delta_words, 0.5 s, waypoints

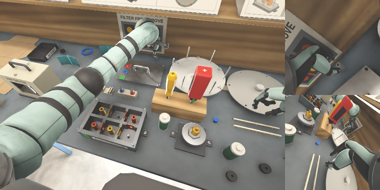R 358 395 224, 0 100 0, -72 0 69, 12, tips 12 22 105, 13 57 106, 6 36 62. L 50 447 598, 2 100 7, -30 7 -95, 18, tips 13 -18 105, 13 -61 105, 5 -36 62. Base. Head 17 46. Camera 1349, -3 80 59, 100 4 0

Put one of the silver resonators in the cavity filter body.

R right 0 tipaway 0 close 1t500500500i500500500m500500500 L right 1 down 2 away 3 tipnear 1 ccw 1 tipleft 1 open 1t500500500i500500501m500500499 B500500500 E501500
